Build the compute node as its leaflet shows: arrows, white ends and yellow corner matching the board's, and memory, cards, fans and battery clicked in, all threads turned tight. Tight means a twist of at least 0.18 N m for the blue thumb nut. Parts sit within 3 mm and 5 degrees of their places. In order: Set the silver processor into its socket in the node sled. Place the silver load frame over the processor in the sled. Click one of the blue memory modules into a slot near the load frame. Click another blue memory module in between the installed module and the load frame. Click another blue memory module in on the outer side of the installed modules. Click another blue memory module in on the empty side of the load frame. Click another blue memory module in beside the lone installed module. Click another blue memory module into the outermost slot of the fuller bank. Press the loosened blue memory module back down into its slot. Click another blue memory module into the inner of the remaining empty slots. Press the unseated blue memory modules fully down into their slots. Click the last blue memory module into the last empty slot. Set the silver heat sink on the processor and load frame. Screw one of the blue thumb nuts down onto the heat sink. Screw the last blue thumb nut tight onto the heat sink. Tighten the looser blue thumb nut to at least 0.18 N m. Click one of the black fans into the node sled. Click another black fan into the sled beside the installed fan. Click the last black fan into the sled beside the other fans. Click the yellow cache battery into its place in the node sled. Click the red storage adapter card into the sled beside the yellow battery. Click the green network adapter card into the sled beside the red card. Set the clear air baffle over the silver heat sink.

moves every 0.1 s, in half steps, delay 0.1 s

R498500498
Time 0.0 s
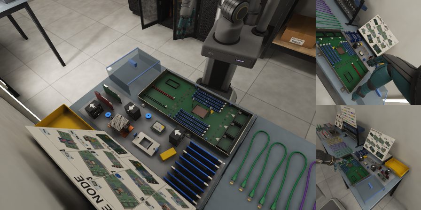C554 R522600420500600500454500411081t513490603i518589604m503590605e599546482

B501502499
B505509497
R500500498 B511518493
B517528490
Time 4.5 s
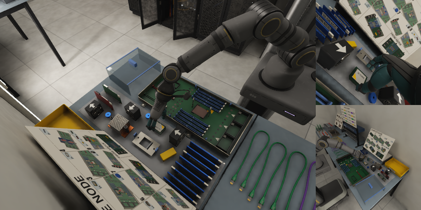C554 R490654344499600498436498423056t513505605i518573605m503574605e573572383

hold
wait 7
R500518500498500502500
R500534500
R500544500
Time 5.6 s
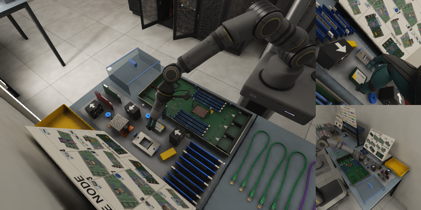C554 R490654344498600498436498423056t513505605i518573605m503574605e573572383

R500538498
R500524498
hold
hold
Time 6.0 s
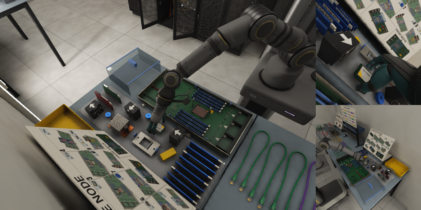C554 R490661343498600498436497423056t513505605i518573605m503574605e570575384

hold
Rt500502500i500498500m500497500
Rt500508500i500492500m500492500
Rt500502500i500499500m500499500
Rt500506500i500496500m500498500
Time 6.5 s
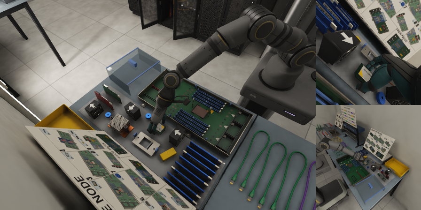C554 R490662343498600498436497423047t513509605i518569605m504569605e570575384

Rt500503500i500497500m500496500
Rt500504500i500495500
Rt500504500i500495500m500495500
Ri500498500m500500499
Rt500508499i500496499m500499499
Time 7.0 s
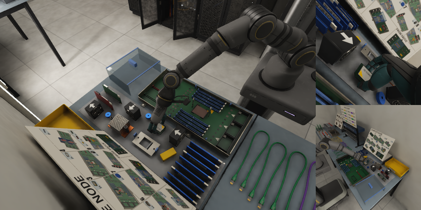C554 R490662343498600498436497423042t513512605i518566606m504566606e570575384

Rt501513498i500494499m500498499
Rt501512498i500493499
Rt501513498i500491499m500495499
Rm500494499
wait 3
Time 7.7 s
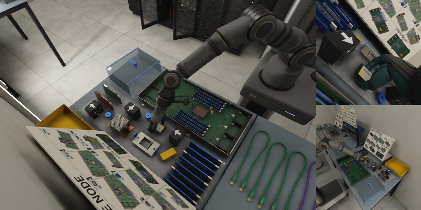C554 R490662343498600498436497423039t513514605i518565605m503566605e570575384

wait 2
R500496500
R500478500
R504456502
R519428508
R542412515502500500500
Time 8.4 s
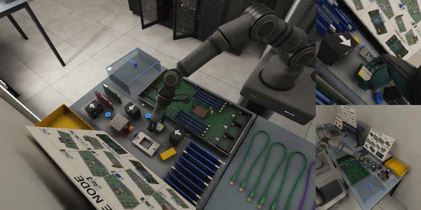C554 R490658343498600498436497423039t513514605i518565605m503566605e571574384

R576414530504500502500
R605428542506500501500
R627442552508500499500
R633448553508500499500
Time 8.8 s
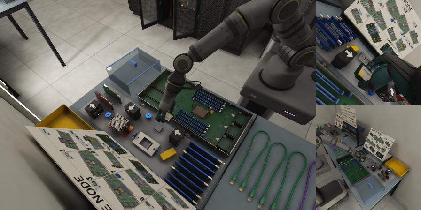C554 R501644348497600499436497423039t513514605i518565605m503566605e584560387

R633460553508500499500
R626478550508500499500
R607518542
R582556533506500497500
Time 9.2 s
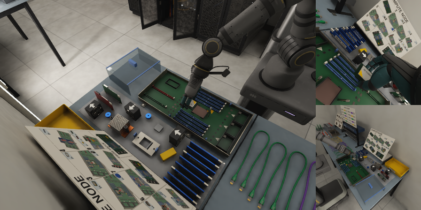C554 R525636357496600504436500423039t513514605i518565605m503566605e606548392

R551588520
R523598511
R509592505
R502574502
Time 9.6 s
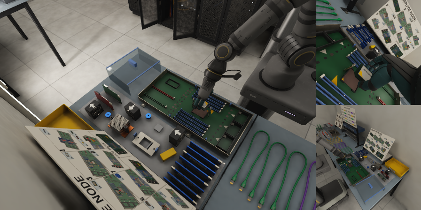C554 R536647361497600506436502423039t513514605i518565605m503566605e607547392

R500544500
R500520500
hold
hold
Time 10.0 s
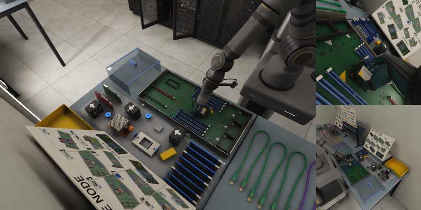C554 R536659362497600506436503423039t513514605i518565605m503566605e599550393

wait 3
R498498498
hold
R498498498
hold
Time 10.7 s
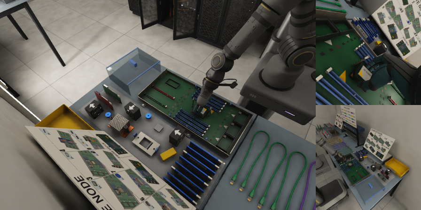C554 R536659362497600506436503423039t513514605i518565605m503566605e599550393

hold
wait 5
R498504502
R498506502
R498508502
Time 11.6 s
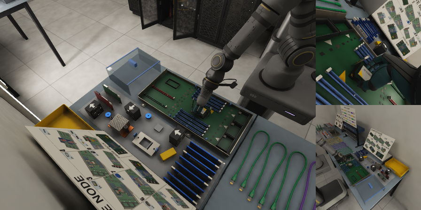C554 R536659362497600506436503423039t513514605i518565605m503566605e599550393

R498508500i499491499m500496500
hold
R500504498
R500502496
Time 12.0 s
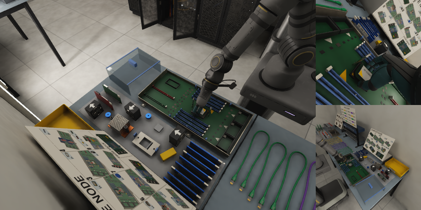C554 R536660362497600506436503423039t513514605i517565605m503566605e598551393

hold
R500502498496500498500
R500502500492500499500
R500504502490500499500
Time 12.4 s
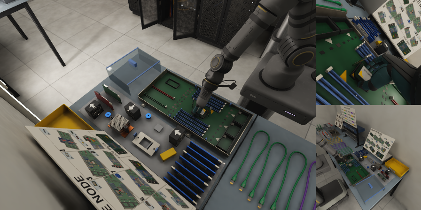C554 R536661362497600505436502423039t513513605i517565605m503566606e597551393

R498504502490500499500
hold
R498504500496500500500
hold
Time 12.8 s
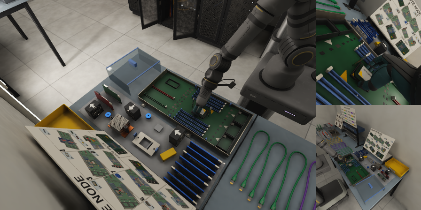C554 R536661362498600500436498423039t513513605i517565605m503566606e596551394

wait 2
Rt501510499i500494499m500497499
Rt500503500i500498500m500499500
R500504500t500499500i500501500m500501500
Rt500498500i500501500m500501500
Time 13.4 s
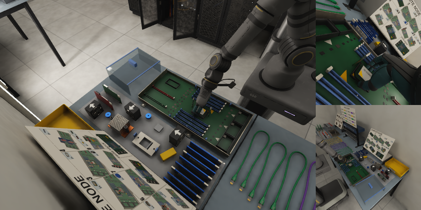C554 R536661362498600500436498423040t513513605i517566605m503566606e596551394

Rt500498500i500502500m500502500
Rt500497500i500502500m500502500
Rt501493500i500505500m500505500
Ri500504500m500504500
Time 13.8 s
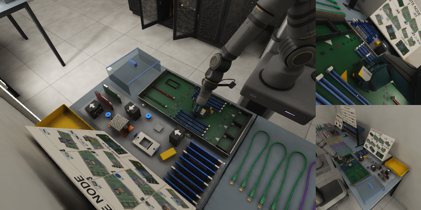C554 R536661362498600499436498423043t512512604i518568606m503568606e596551394

Rt501492500
Rt501493500
Rt500493500
hold
R498502502
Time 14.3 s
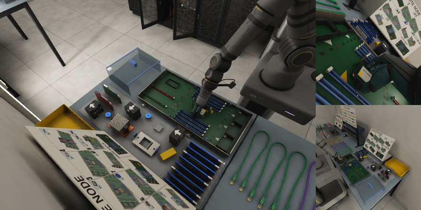C554 R536661362498600499436498423052t513507604i518572606m503572606e596551394

R498492502
R498482502
R500472500
R500470500t500502501
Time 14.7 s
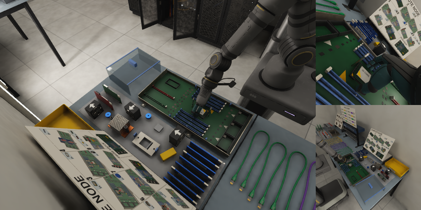C554 R536659362497600499436498423056t513503604i518572606m503572606e597551394

R500480500t500503501
Rt500504500
hold
hold
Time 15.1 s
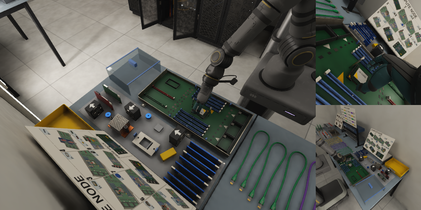C554 R536656362497600499436498423052t513507604i518572606m503572606e601549394

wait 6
B500499500
B499492500
B499480500
R496500502 B498471500
B498474500
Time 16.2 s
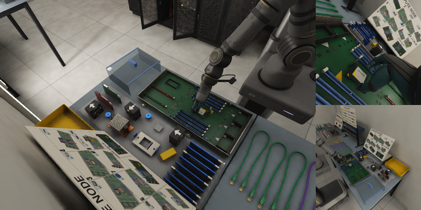C554 R534656364497600499436498423052t513507604i518572606m503572606e598549396

hold
hold
hold
hold
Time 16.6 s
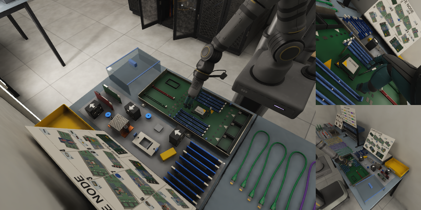C554 R529656369497600499436498423052t513507604i518572606m503572606e593549401

hold
hold
hold
R500478500t500496500i500504500m500503500
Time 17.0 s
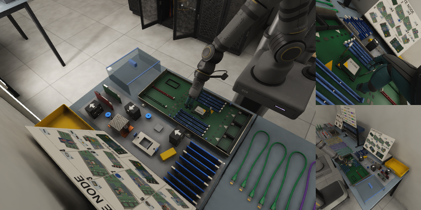C554 R529656369497600499436498423052t513507604i518572606m503572606e593549401

R498452498t500491500i500509500m500509500
R491422491
R480408480
R451424459
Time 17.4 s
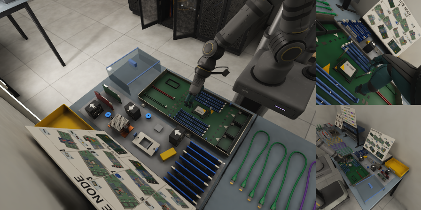C554 R529649369497600499436497423066t513500605i518579606m503579606e599548400

R424454436500498498500
R402492417
R393518410
R391532408500498500500
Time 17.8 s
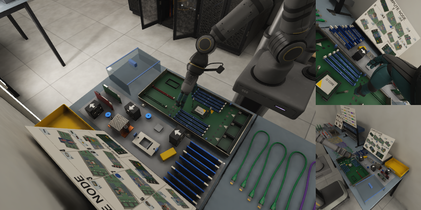C554 R517639359498600499437498423070t513498604i518580606m503581606e595549398

R391538408
R391538406
R391538406498498500500
R391536408
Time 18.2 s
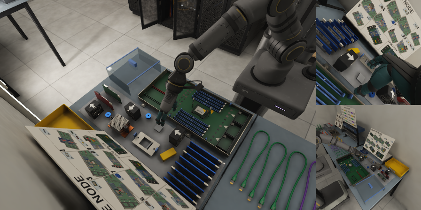C554 R498645343499600500438499422070t513498604i518580606m503581606e577561389

R398536415
R426540436
R455540459
R480528482
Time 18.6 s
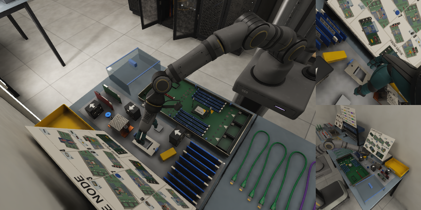C554 R481650330499600499438499421070t513498604i518580606m503581606e564581379

hold
hold
hold
hold
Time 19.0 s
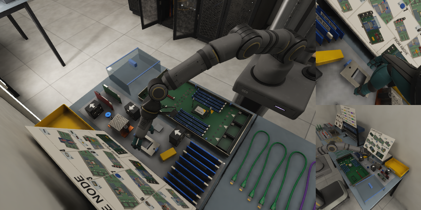C554 R477655326499600499438498421070t513498604i518580606m503581606e562586377

R500500500
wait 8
R500516500
R500530498
R500538498
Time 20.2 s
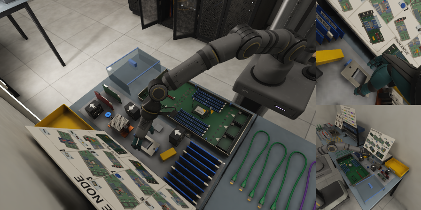C554 R477656326499600499438498421070t513498604i518580606m503581606e561586377

R498532500
R500520500
R500510500
hold
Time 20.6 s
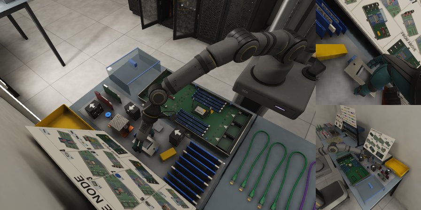C554 R477661326499600499438498421070t513498604i518580606m503581606e560589377

R500500500
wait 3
Rt500505500i500496500m500495500
Ri500491500m500490500
Rt500505500i500496500m500496500
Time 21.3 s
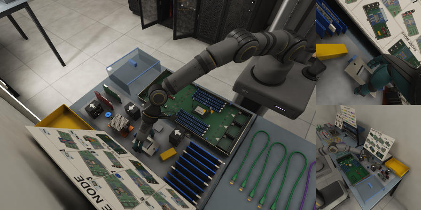C554 R477662326499600499438498421065t513501604i518578606m503578606e560590377

Rt500505500i500497500m500495500
Rt500502500i500501500m500499500
Rt500505500i500497500m500497499
Rt500509500i500494500m500497499
Rt500511500i500493500m500496499
Rt500512500i500493500m500495500
hold
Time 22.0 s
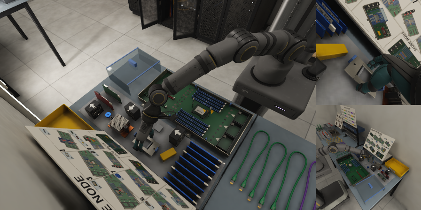C554 R477662326499600499438498421054t513506605i518572606m503573605e560590377

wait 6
R500490500
R500474500
R500446500
R500420500
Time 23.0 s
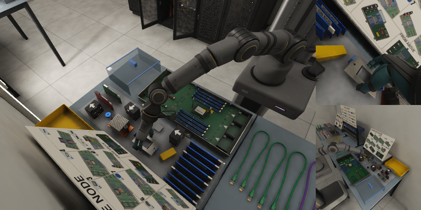C554 R477659326499600499438498421054t513506605i518572606m503573606e560589377

R511402507
R531400521
R559418538
R585448555
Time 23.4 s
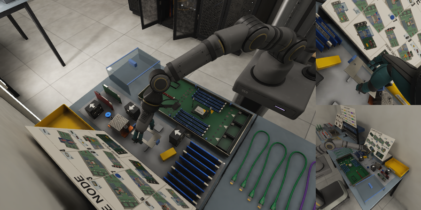C554 R480643328498600499438498421054t513506605i518572606m503573606e564580378

R606476566
R615494573502502498500
R619502575
R619504575
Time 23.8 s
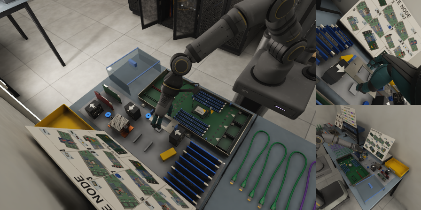C554 R499638339498600498438498422054t513506605i518572606m503573606e577561387

R619504575
R619504575500500498500
R615504575
R613506572500502498500t501511499m500495499
